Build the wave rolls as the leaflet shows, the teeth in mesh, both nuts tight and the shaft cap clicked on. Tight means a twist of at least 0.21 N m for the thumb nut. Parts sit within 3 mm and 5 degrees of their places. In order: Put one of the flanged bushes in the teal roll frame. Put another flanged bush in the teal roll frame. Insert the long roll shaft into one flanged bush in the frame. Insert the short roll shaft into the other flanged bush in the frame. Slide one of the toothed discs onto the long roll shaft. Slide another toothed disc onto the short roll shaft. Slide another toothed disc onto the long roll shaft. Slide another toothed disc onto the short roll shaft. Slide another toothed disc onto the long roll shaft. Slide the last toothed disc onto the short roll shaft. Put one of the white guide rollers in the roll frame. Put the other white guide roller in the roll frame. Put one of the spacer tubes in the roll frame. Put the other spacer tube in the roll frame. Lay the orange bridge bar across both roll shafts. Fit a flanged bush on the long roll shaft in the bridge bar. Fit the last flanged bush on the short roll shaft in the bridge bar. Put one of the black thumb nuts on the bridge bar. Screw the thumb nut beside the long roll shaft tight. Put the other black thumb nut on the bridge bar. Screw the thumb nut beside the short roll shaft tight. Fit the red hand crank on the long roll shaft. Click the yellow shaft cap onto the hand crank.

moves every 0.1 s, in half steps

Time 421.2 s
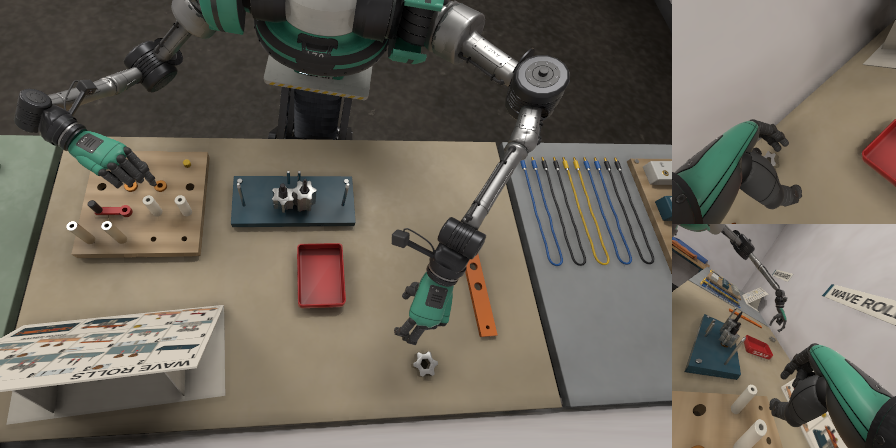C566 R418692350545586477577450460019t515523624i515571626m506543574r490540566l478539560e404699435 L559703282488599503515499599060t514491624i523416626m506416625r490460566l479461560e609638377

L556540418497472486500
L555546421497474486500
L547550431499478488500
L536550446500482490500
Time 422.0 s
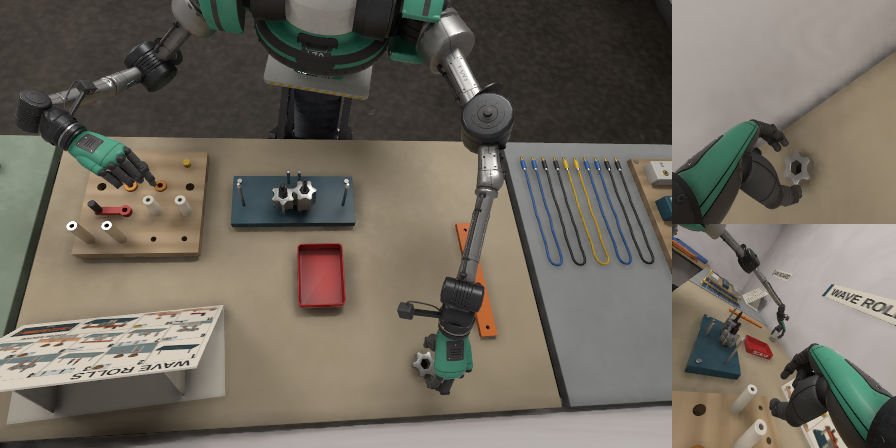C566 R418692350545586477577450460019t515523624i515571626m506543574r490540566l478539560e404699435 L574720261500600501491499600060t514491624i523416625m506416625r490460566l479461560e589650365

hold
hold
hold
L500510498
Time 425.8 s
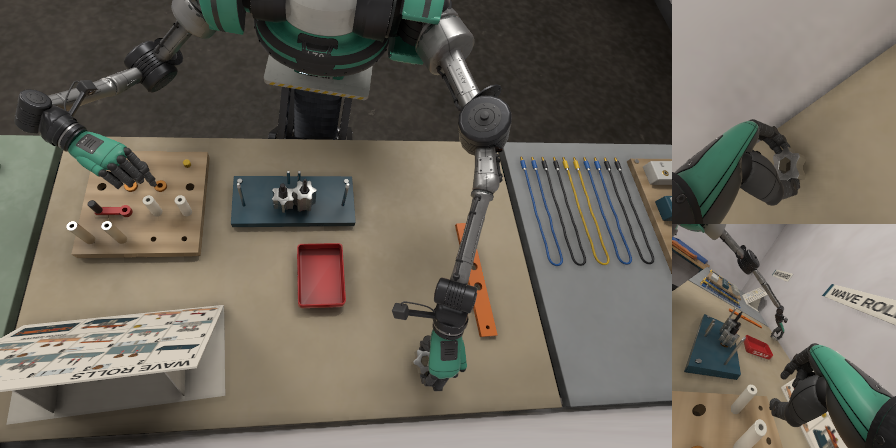C566 R418692350545586477577450460019t515523624i515571626m506543574r490540566l478539560e404699435 L573722262500600500491500600040t516481624i523425626m507427625r490457556l478458551e589651365

L464426546500508500500
L451426559500510500500
L441436570500512500500
L436442573502514500500
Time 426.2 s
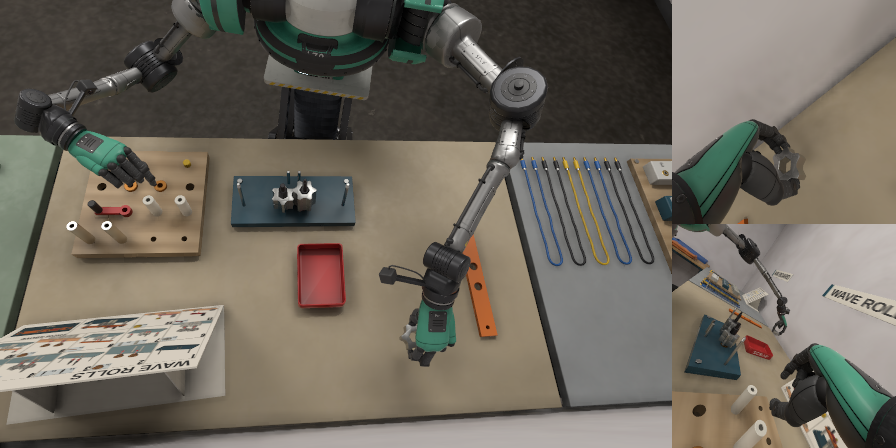C566 R418692350545586477577450461019t515523624i515571626m506543574r490540566l478539560e404699435 L562709274500600499499501600040t516481624i523425626m507428625r490457556l478458551e599638371

L432450576502514500500e531458525
L431454579502514500500e522462523
L429458581502514500500e517470519
L429464581502514500500e514476517
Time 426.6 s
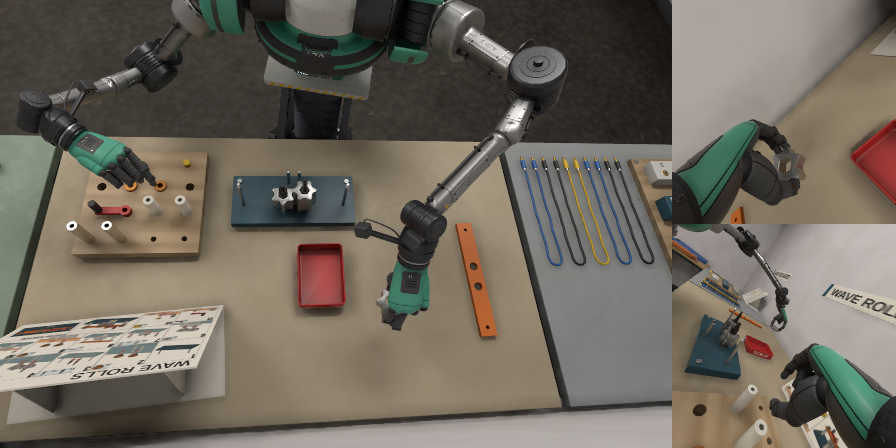C566 R418692350545586477577450460019t515523624i515571626m506543574r490540566l478539560e404699435 L548700290501600500509500600040t516481624i523425626m507428625r490457556l478458551e605631376

L429464579500514502500e507476513
L429468581502514501500e505478511
L428472584502516500500e500478508
L425472582502516500500
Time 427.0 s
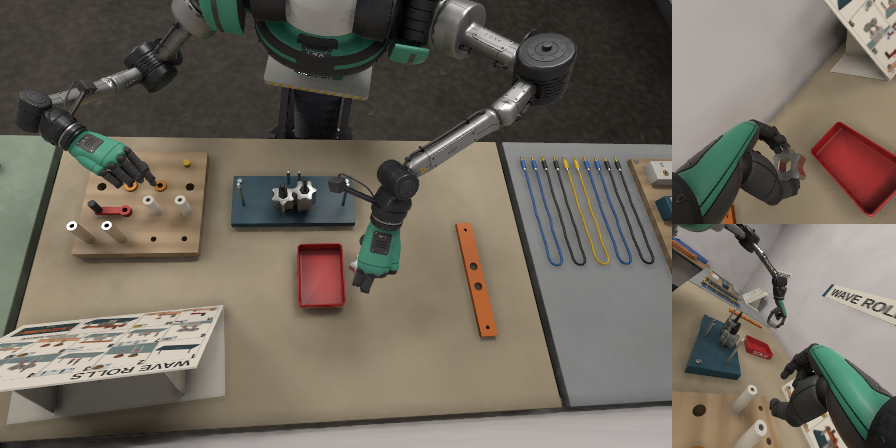C566 R418692350545586477577450460019t515523624i515571626m506543574r490540566l478539560e404699435 L533694307501600500519500598040t516481624i523425626m507428625r490457556l478458551e606626378

L425476582502516500500t501478495i500512498m499509498
L426478584500514500500
L428482584500514500500e478476495
L428484584502514500500e471476491
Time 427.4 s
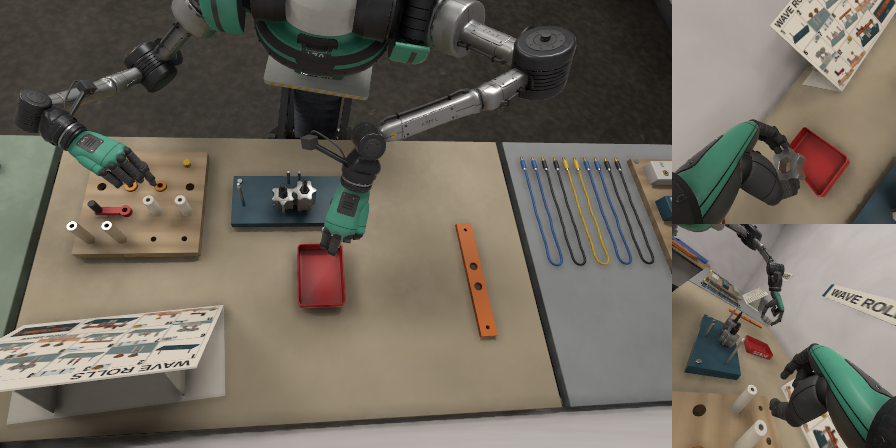C566 R418692350545586477577450460019t515523624i515571626m506543574r490540566l478539560e404699435 L517690324501600500529500596040t516481624i524425626m507427625r490457556l478458551e603622378

L427486582502516500500e466480488
L428490584502516500500e462480487
L428494584500516500500e453480485
L427498582500514502500e447480484
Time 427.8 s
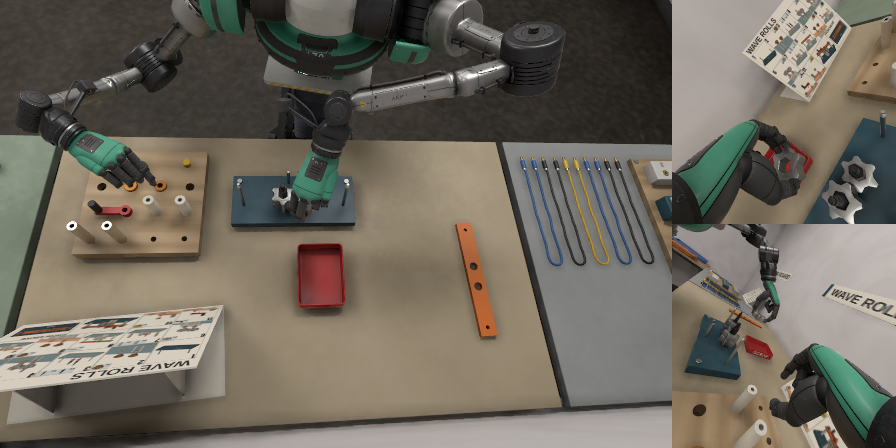C566 R418692350545586477577450460019t515523624i515571626m506543574r490540566l478539560e404699435 L502689341501600500539500592040t516481624i524425626m507427625r490457556l478458551e595618375

L432506576500514502500
L440514568502512500500
L457520552502508500500
L473524531500506500500
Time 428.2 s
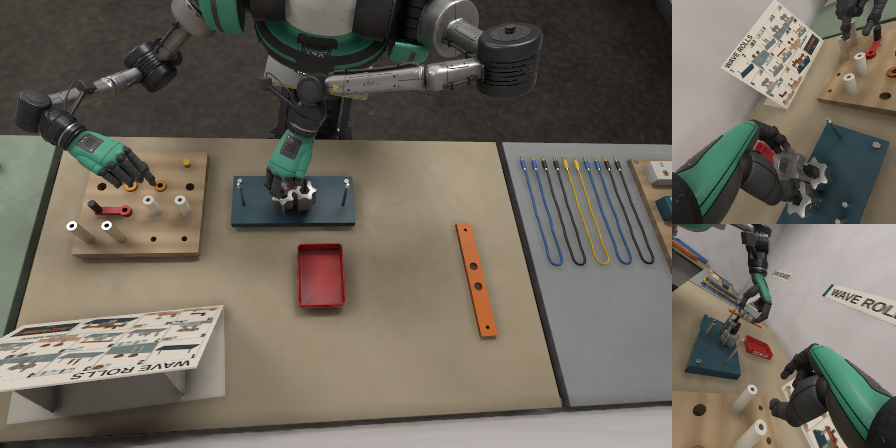C566 R417692350545586477577450460019t515523624i515571626m506543574r490540566l478539560e404699435 L491692354501600500546499589040t516481624i524425626m507427625r490457556l478458551e584616371

L487520515
hold
hold
hold
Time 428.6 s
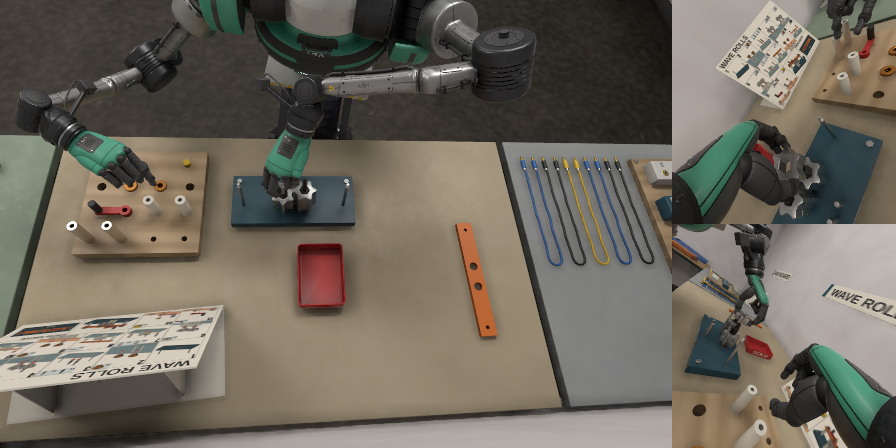C566 R418692350545586477577450460019t515523624i515571626m506543574r490540566l478539560e404699435 L490694355501600500547500588040t516481624i524425626m507427625r490457556l478458551e581617370

hold
L500498500
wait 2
L500506500500502502500
L498514500500504502500
L500524500e493508496
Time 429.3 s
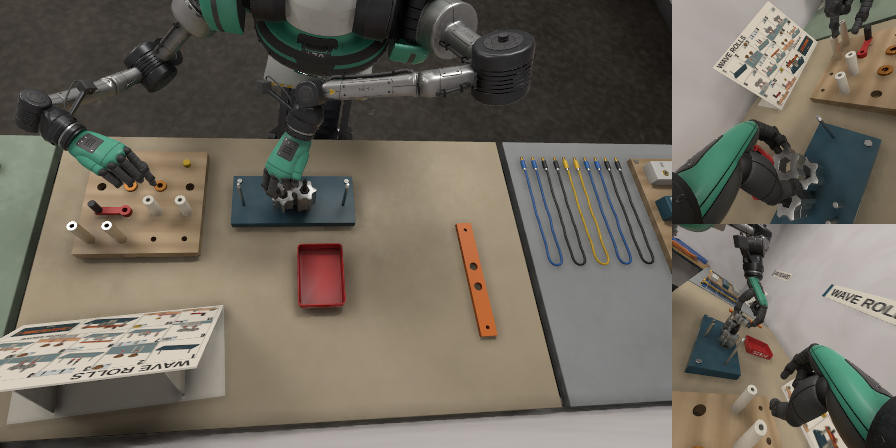C566 R418692350545586477577450460019t515523624i515571626m506543574r490540566l478539560e404699435 L489697355500600500548500588040t516481624i524425626m507427625r490457556l478458551e582618369

L500530500e490508494
L500528502
L500520502
L500512500
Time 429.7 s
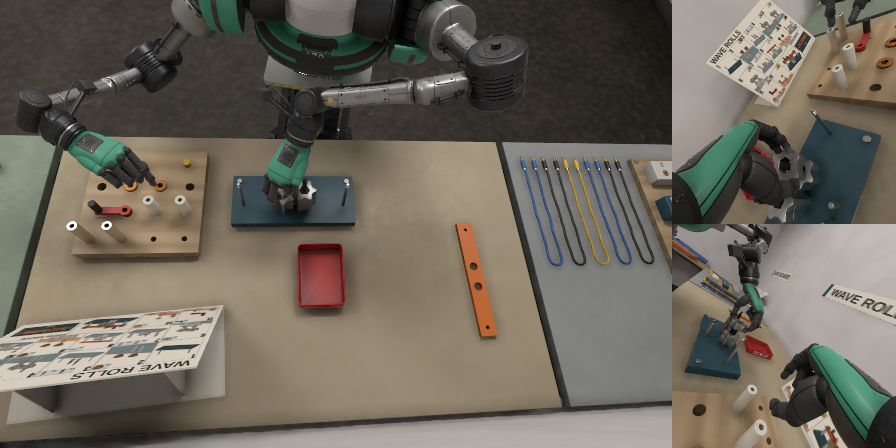C566 R418692350545586477577450460019t515523624i515571626m506543574r490540566l478539560e404699435 L490702355500600500548500588040t516481624i524425626m507427625r490457556l478458551e580620368

L500510500
L500512502
L500518502
L500520500
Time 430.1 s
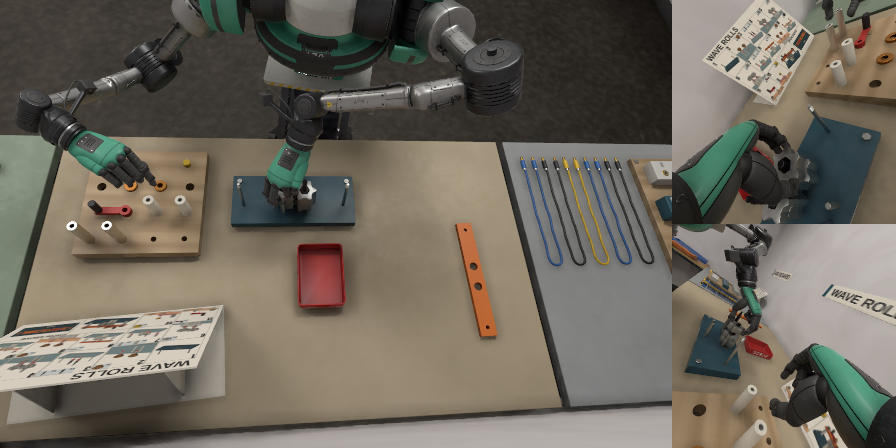C566 R418692350545586477577450460019t515523624i515571626m506543574r490540566l478539560e404699435 L489706355500600500548500588040t515481624i524425626m507427625r490457556l478458551e579622367

L500520500
L500512500
hold
hold
L500500502t502484497i499509498m499507498
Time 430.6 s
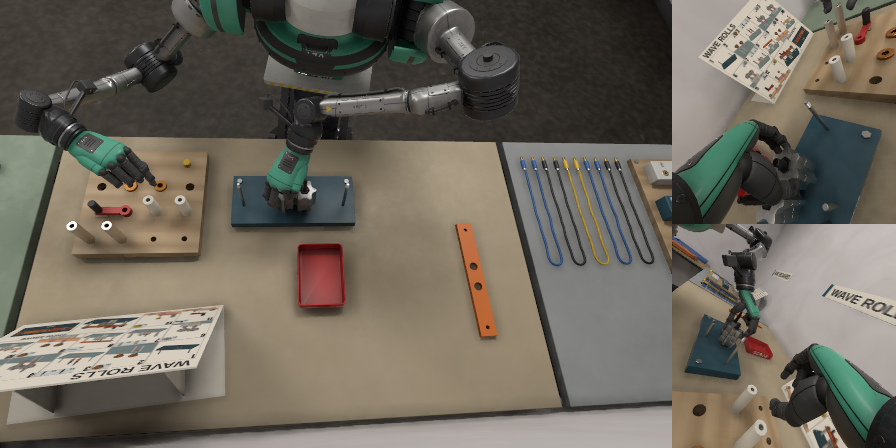C566 R418692350545586477577450460019t515523624i515571626m506543574r490540566l478539560e404699435 L489708355500600500548500588040t515481624i524425626m507427625r490457556l478458551e579624366

Lt501494499i500503499m500503499
Lt500501500i500499500m500499500
L500498500i500499500
Lt500501500i500498500m500498500
Lt500502500i500498500m500497500
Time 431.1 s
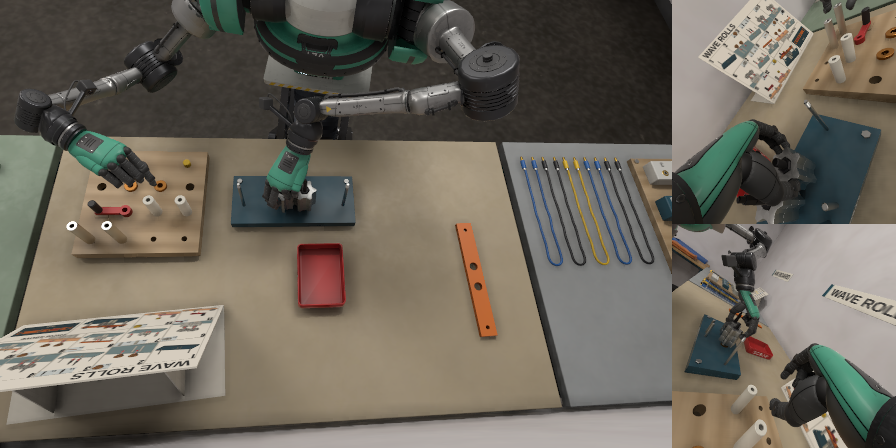C566 R418692350545586477577450460019t515523624i515571626m506543574r490540566l478539560e404699435 L489708355500600500548500588045t516484624i524423626m507425626r490457556l478458551e579624366

L500490500t500505500i500495500m500494500r500501501l500501501
L500478500i500497500r501503503
L500468502t499502500r500502506l501502505e504478509
L502466501500498500500l501501504e505474511
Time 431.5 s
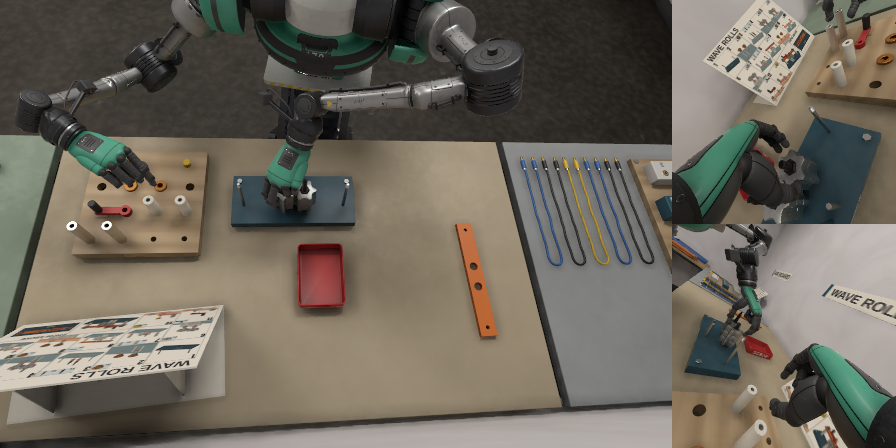C566 R418692350545586477577450460019t515523624i515571626m506543574r490540566l478539560e404699435 L489704355500600500548500588053t515488624i524419626m507420626r490460560l478460554e580622367

L500468500r500500503l501501506
L500476500r500500502
L500486500r500500502l500501504
Lr500500502l500500502
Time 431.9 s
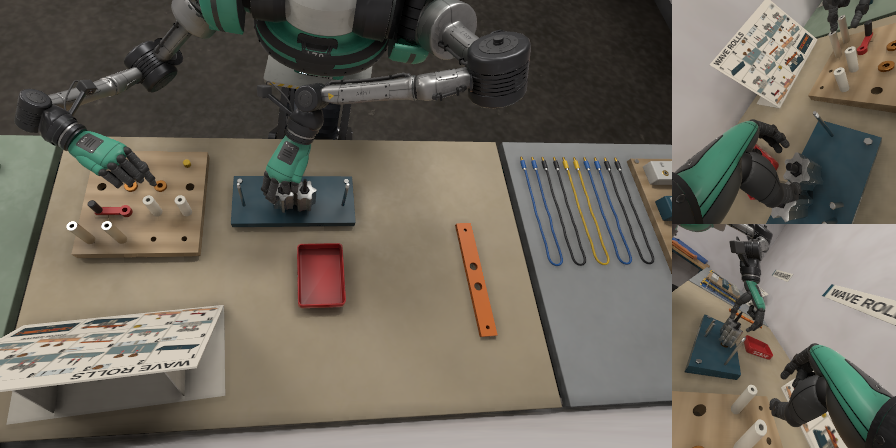C566 R418692350545586477577450460019t515523624i515571626m506543574r490540566l478539560e404699435 L490700355500600500548500588053t515487624i524419626m507420626r490460564l478461559e580619369

L500498500r500500502
Lr500500502
R500498500 L500500500
R500492500 L500502500
